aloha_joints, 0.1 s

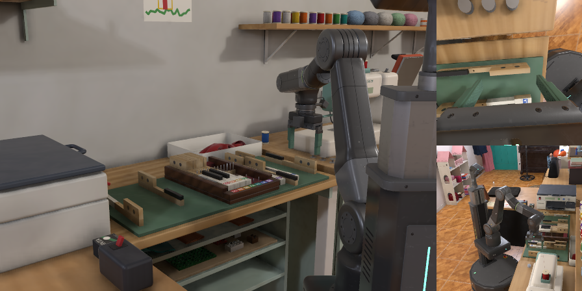R joints -13 33 67 0 79 63, 601 57 94, 0 0 -100, -77 -64 0, 103. Torso joints 226. Base. Camera -905 351 469, 97 0 -24, 0 -100 0
[-0.225, 0.582, 1.173, 0.000, 1.385, 1.107, 0.94, 0.226, 0.000, 0.000, 0.000]

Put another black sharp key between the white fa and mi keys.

[-0.215, 0.592, 1.196, -0.005, 1.353, 1.099, 0.94, 0.226, 0.000, 0.000, 0.000]
